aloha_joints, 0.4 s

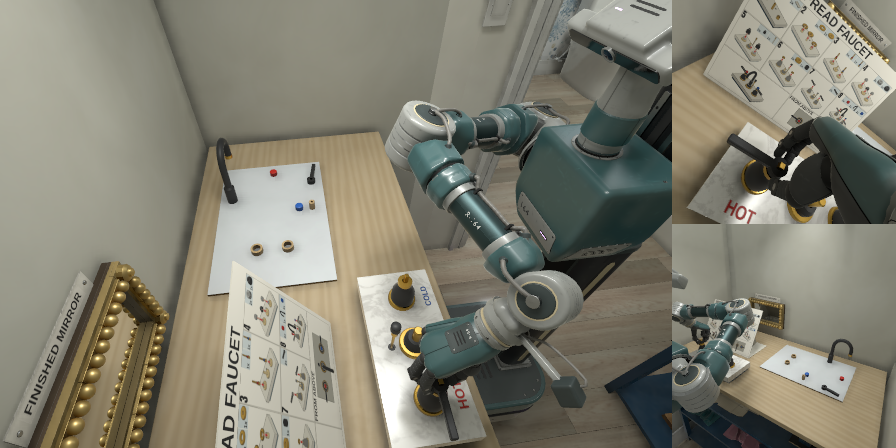R joints 107 -18 -93 91 71 -92 110, 390 288 135, -2 3 -100, 100 0 -2, 23, tips 15 27 125, 25 66 126, 7 64 125, -10 43 56, -22 42 51. Torso joints 579. Base. Camera 566 456 717, -7 -67 -74, -99 12 -2
[1.871, -0.309, -1.619, 1.597, 1.246, -1.604, 1.920, 0.24, 0.015, 0.027, 0.125, 0.025, 0.066, 0.126, 0.007, 0.064, 0.125, -0.010, 0.043, 0.056, -0.022, 0.042, 0.051, 0.579, 0.000, 0.000, 0.000]

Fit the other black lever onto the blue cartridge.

[1.871, -0.309, -1.618, 1.597, 1.246, -1.605, 1.920, 0.35, 0.015, 0.023, 0.124, 0.024, 0.071, 0.125, 0.007, 0.070, 0.125, -0.010, 0.041, 0.063, -0.021, 0.040, 0.058, 0.579, 0.000, 0.000, 0.000]
